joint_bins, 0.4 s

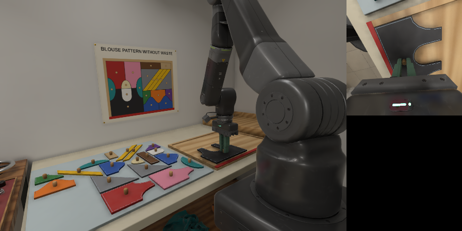R joints 18 45 109 -1 26 -100, 405 -183 837, 0 0 -100, 99 -14 0, 12. Torso joints 487. Base. Camera -90 387 1128, 83 -53 -18, -55 -84 -4

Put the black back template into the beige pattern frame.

127 130 130 128 124 129 65 128 128 128 128
